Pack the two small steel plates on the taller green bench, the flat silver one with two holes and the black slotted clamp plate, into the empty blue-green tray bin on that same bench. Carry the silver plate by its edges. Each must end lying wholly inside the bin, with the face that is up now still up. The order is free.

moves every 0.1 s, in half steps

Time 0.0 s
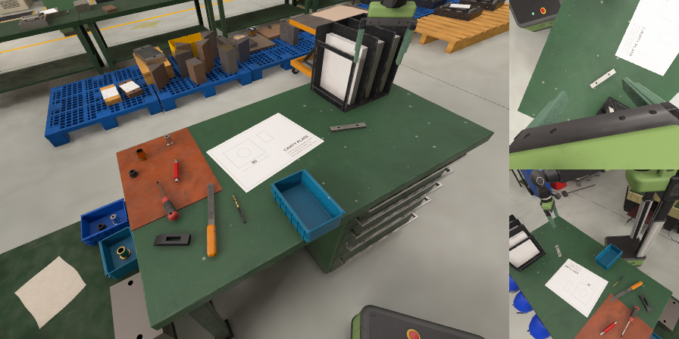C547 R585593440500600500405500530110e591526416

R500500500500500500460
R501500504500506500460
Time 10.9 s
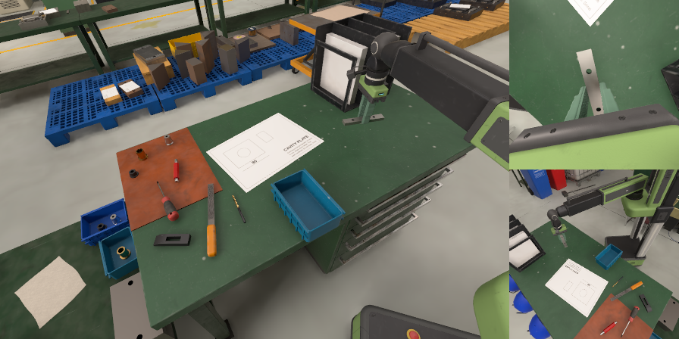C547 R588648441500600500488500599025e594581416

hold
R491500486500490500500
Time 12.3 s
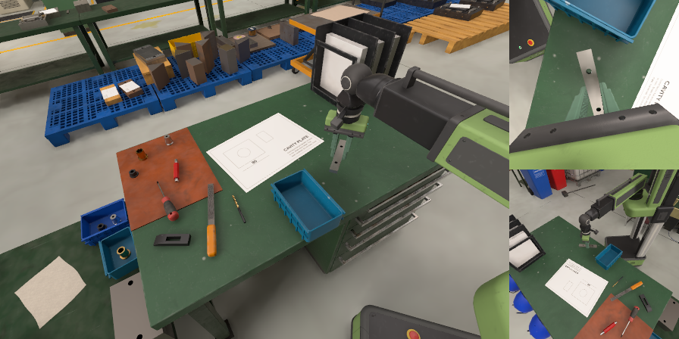C547 R553648393500600500408500538025e566581373

R414500376498424500500
R414500376498424500500
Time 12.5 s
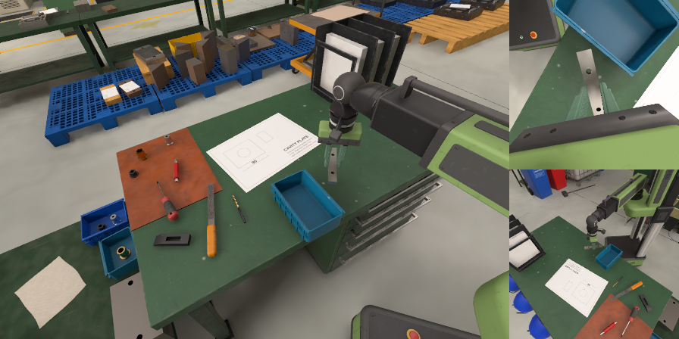C547 R546648383501600500402501518025e561581364

R415500378498424500500
R421500387500430500500
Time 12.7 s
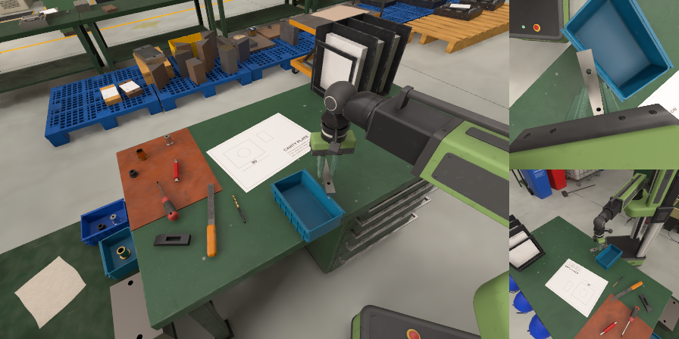C547 R539648373501600500400501496025e555581355

R430500401500440502500
R448500426498454502500
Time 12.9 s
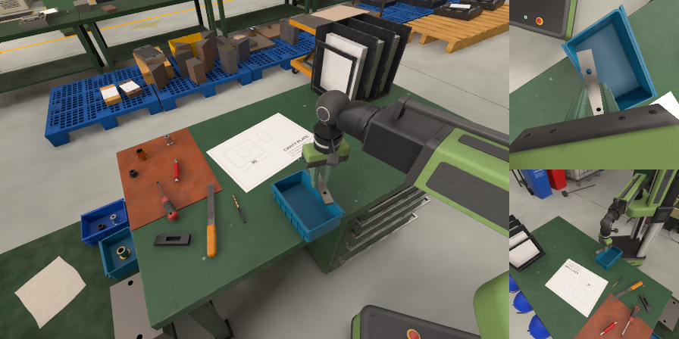C547 R533648365500600501402501479025e550581347

R464500449498468500500
R479500472498482500500
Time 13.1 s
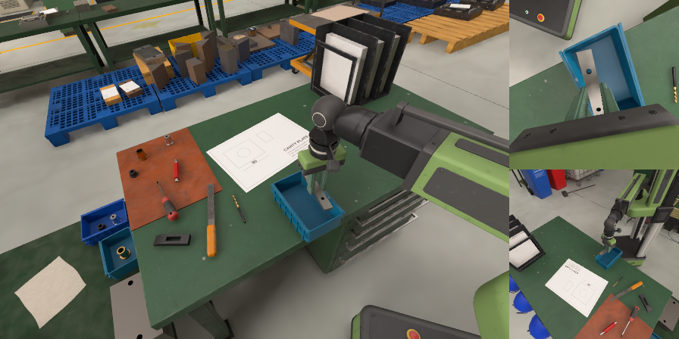C547 R530648361500600500404500471025e548581343

R491500488
hold
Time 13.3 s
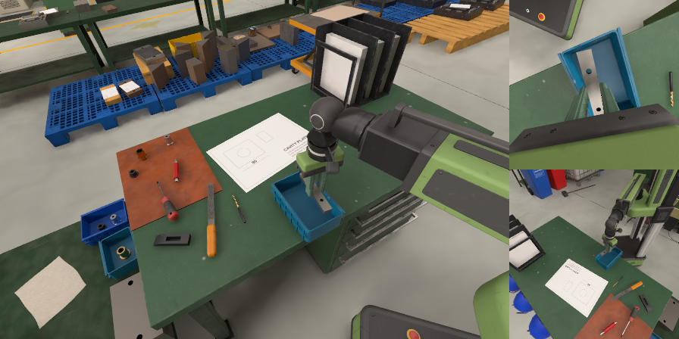C547 R529648360500600500405500469025e546581342

hold
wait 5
R500504500e500506500
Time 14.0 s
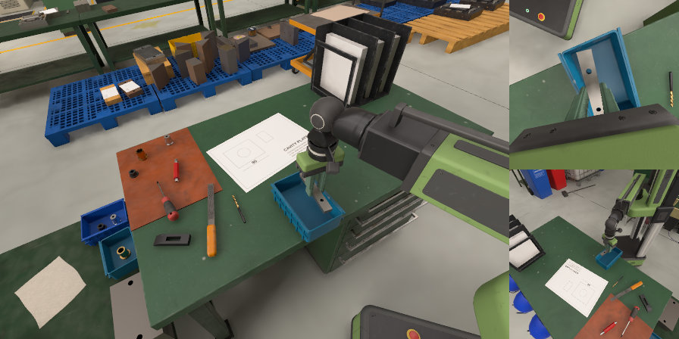C547 R529648360500600500405500469025e547581342

R500516500e500518500
R500534500e500534500
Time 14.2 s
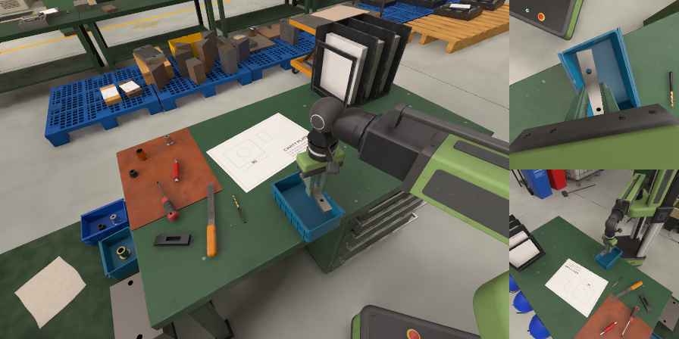C547 R530649360500600500405500469025e547582342

R500552500e500548500
R500568500e500558500
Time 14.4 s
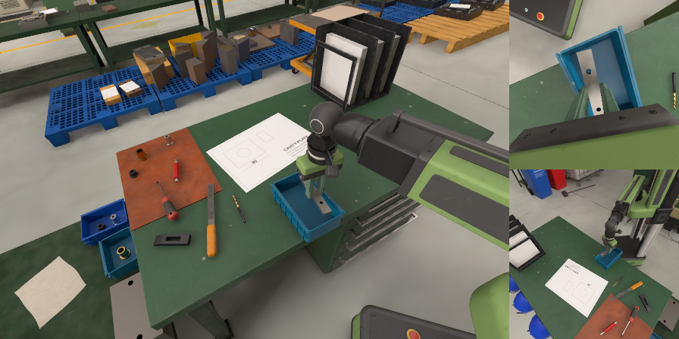C547 R529652360500600500405500469025e547585342

R500570500e500560500
R500570500e500560500
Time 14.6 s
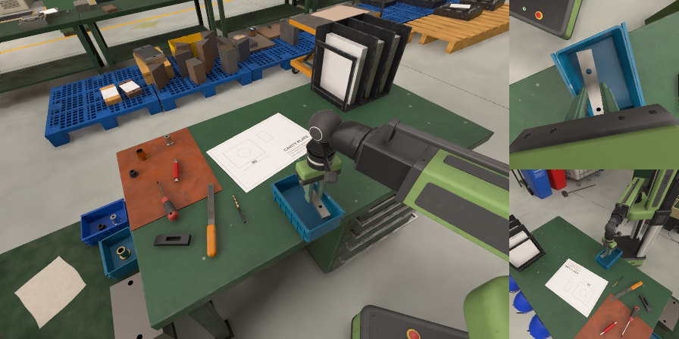C547 R529657360500600500405500469025e547590342

R500570500e500560500
R500568500e500560500
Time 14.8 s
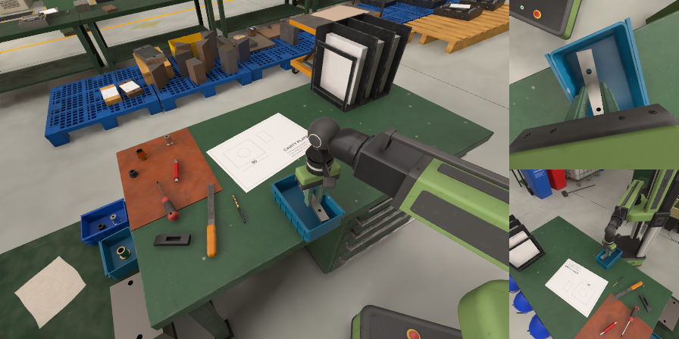C547 R529662360500600500405500469025e547595342

R500560500e500560500
R500542500e500546500
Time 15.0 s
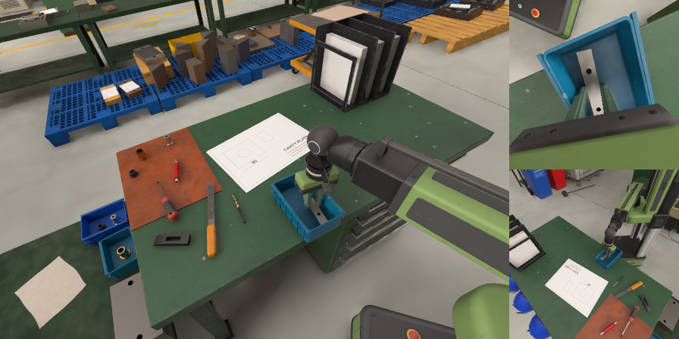C547 R529667360500600500405500469025e547600342

Re500526500
hold
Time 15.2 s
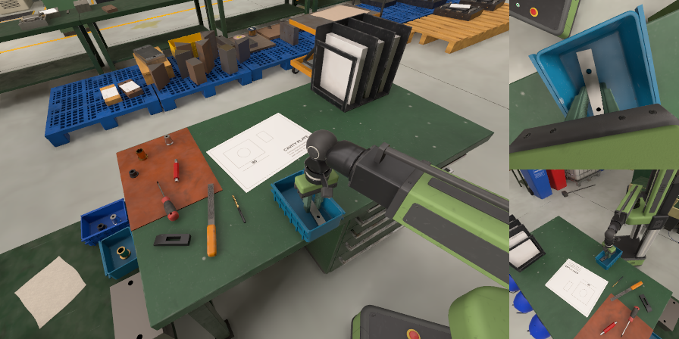C547 R529670360500600500405500469025e547603342

hold
R500498500
hold
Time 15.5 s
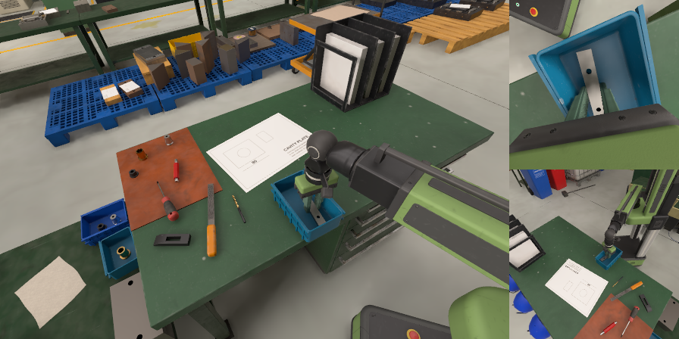C547 R529670360500600500405500469025e547603342

hold
hold
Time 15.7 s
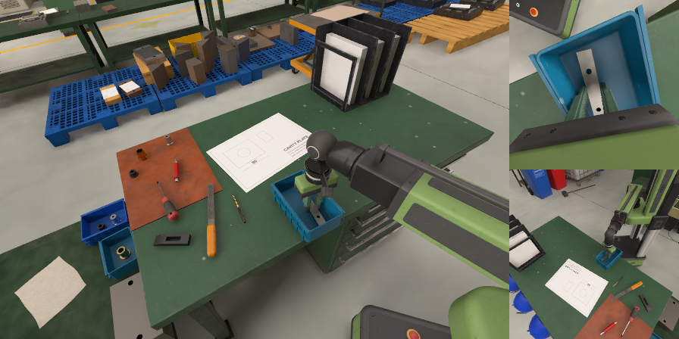C547 R529670360500600500405500469025e546603342

hold
R500502500500500500510
R500502500500500500504
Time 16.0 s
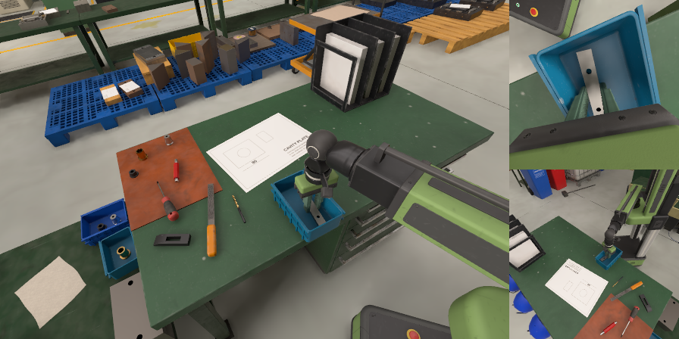C547 R529670360500600500405500469026e546603342

hold
hold
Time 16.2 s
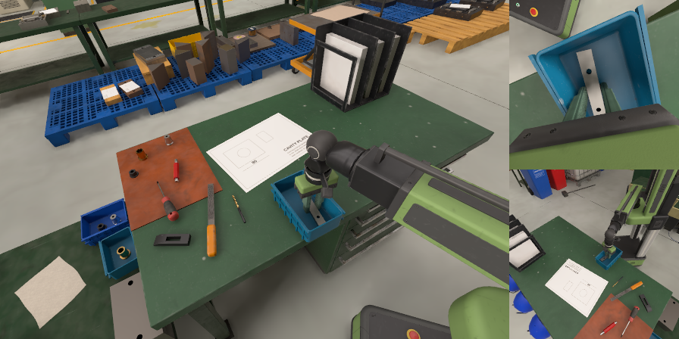C547 R529670360500600500405500469029e546603342

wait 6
R500496502
R500486500e500486500
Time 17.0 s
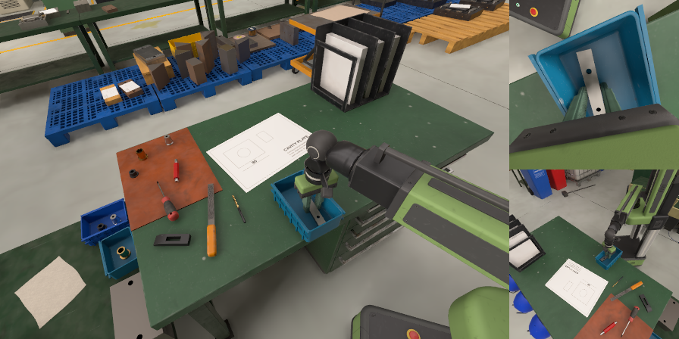C547 R529670360500600500405500469029e546603342

R500468500e500468500
R500448500e500454500
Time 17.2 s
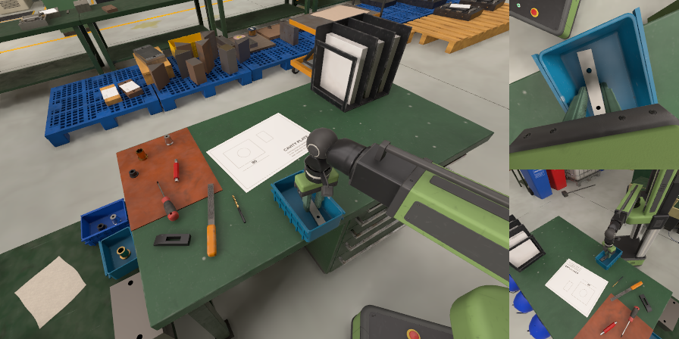C547 R529667360500600500405500469029e546601342

R500432500e500444500
R500426500e500440500
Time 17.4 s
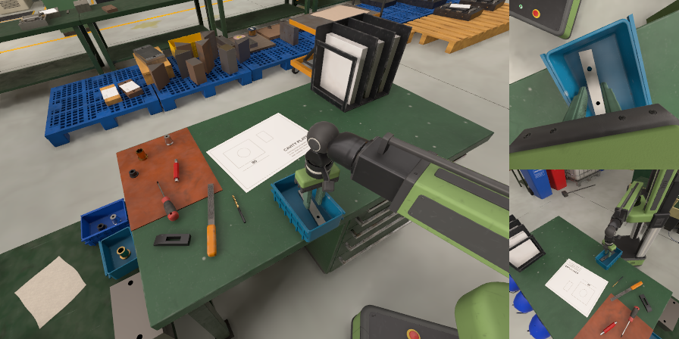C547 R529663360500600500405500469029e546597342

R500426500e500440500
R500428500e500440500
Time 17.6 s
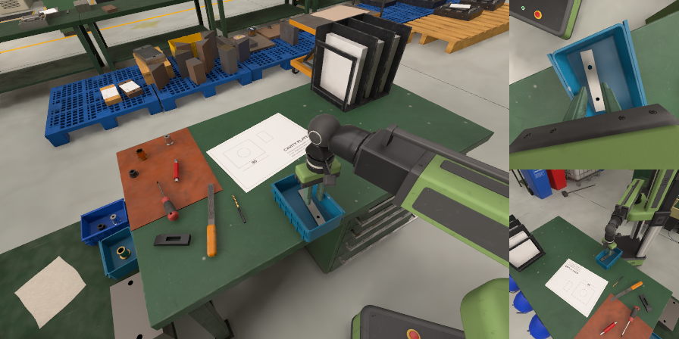C547 R529658360500600500405500469029e546592342

R500432500e500440500
R500444500e500444500
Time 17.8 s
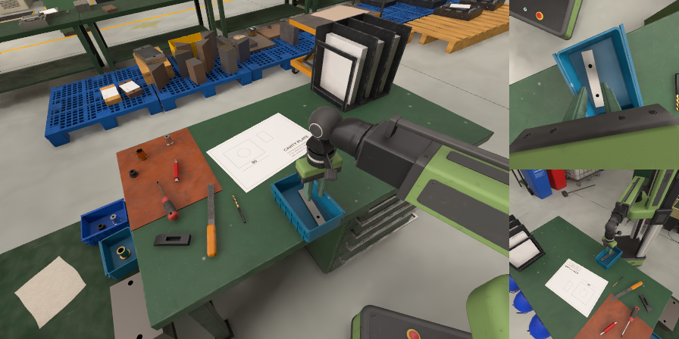C547 R529653360500600500405500469029e546587342

hold
R500482502
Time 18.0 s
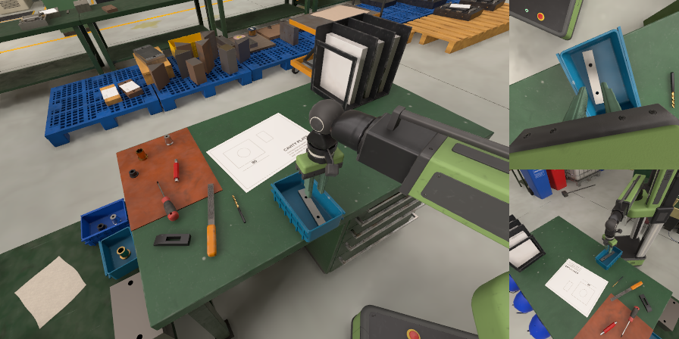C547 R529649360500600500405500469029e546583342

hold
hold
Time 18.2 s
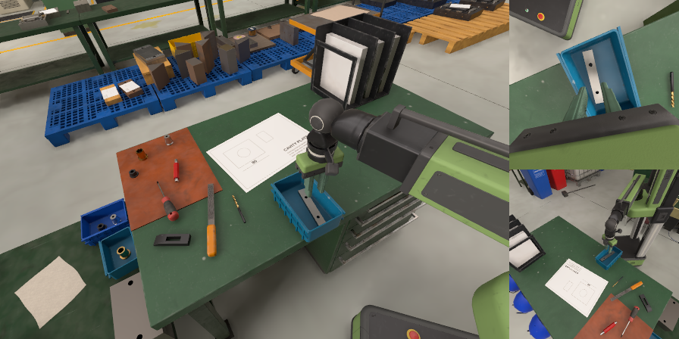C547 R529649360500600500405500469029e546582342

R500500500
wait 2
R483500496500494500537
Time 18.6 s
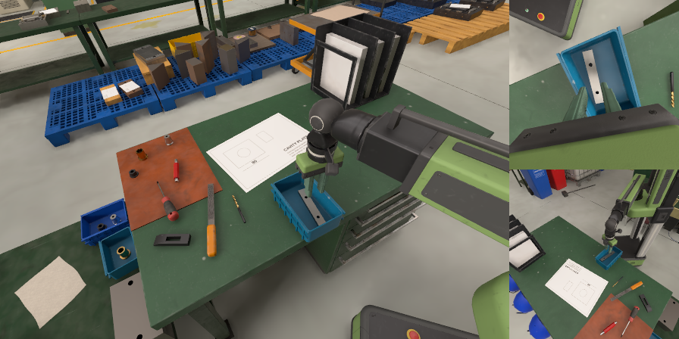C547 R529649360500600500405500469029e546582342

R461500490500488500500
R422500483500476500500
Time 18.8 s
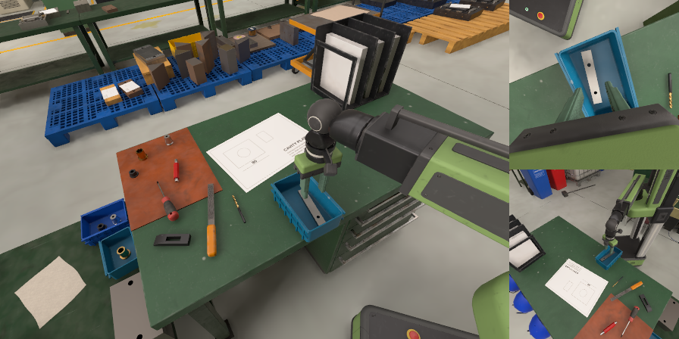C547 R527649360500600500406500466052e544582341

R390500478500466500500
R364500471500456500500
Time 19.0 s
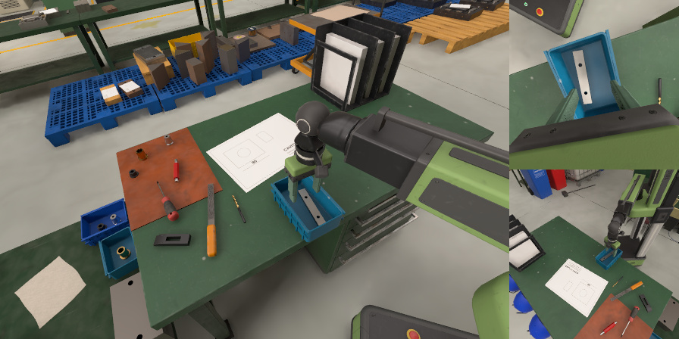C547 R520649358500600500409500459066e537582341

R347500467500450500500
R340500465500448502500
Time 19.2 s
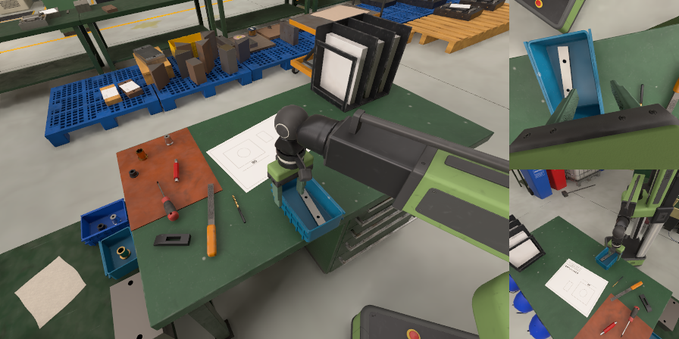C547 R508649356501600500415501447066e526582339

R336500466500448502500
R336500466500448502500
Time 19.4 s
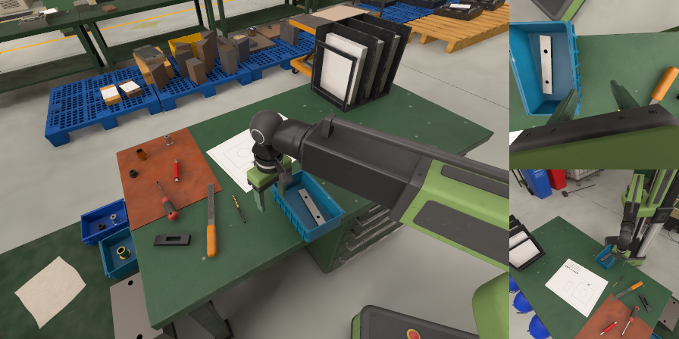C547 R494649353501600500424501435066e514582338

R336500464498448502500
R336500464498448500500
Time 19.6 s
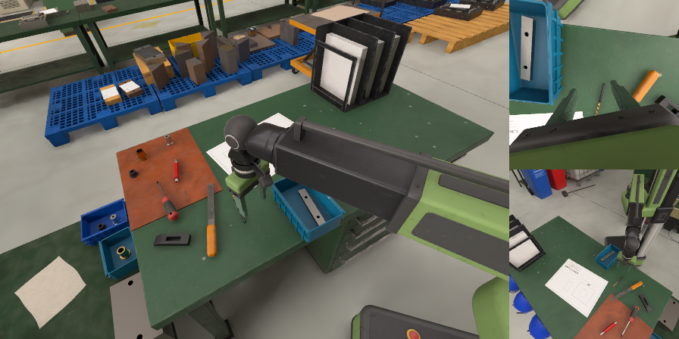C547 R481649351501600500434501425066e502582336

R336500464498448500500
R336500464500448502500
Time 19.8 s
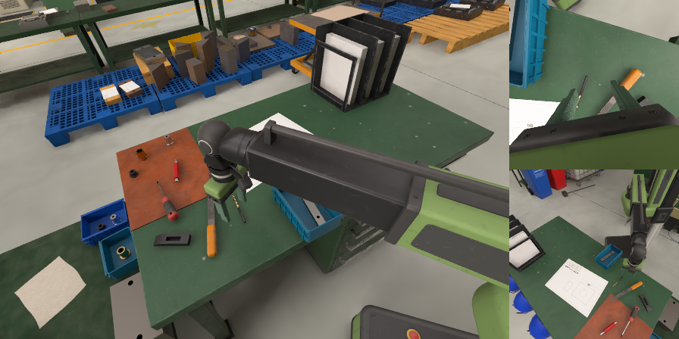C547 R468649348501600500446500416066e489582335

R336500466500448502500
R336500466500448502500
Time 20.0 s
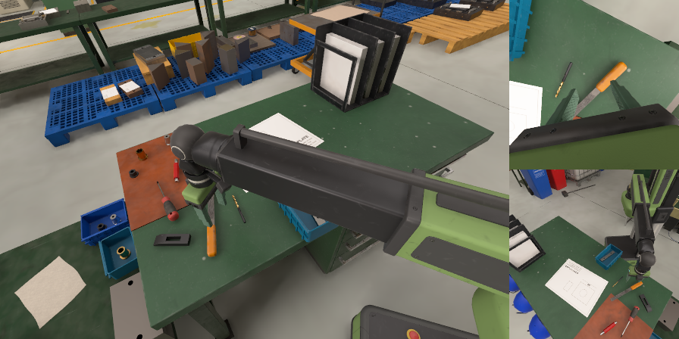C547 R454649345501600500459500409066e476582333

R338500465500448502500
R351500466498452502500
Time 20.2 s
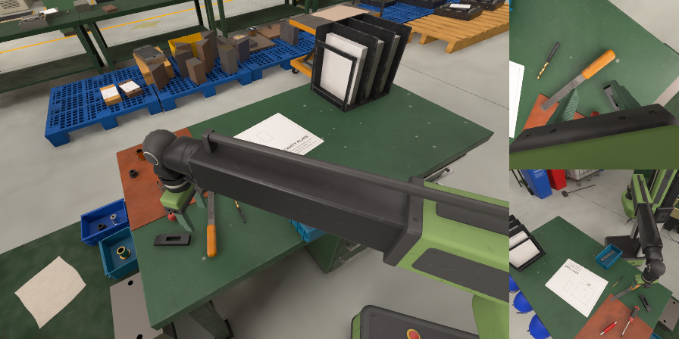C547 R441649343501600500473500404066e463582331

R371500472501458504500
R401500480502468508500
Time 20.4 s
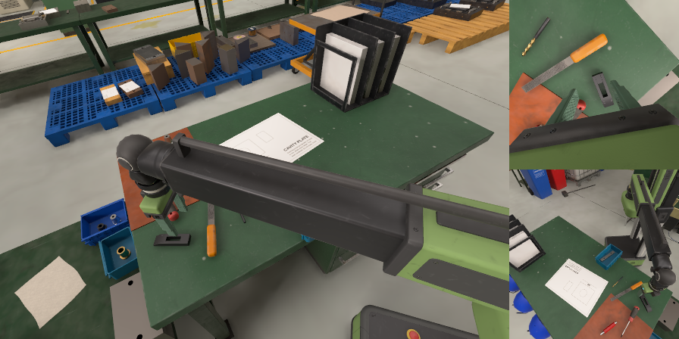C547 R430649340501600500485500401066e452582330

R429500487505478511500
R459498493
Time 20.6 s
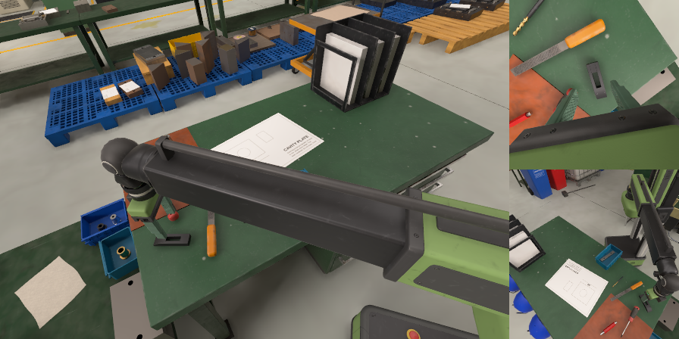C547 R423649339498600501493501400066e447582328

hold
hold
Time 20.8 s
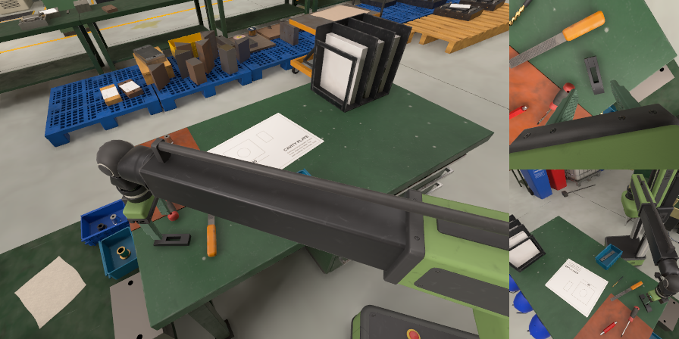C547 R420649339496600502495502400066e446582328

hold
hold
R500504500
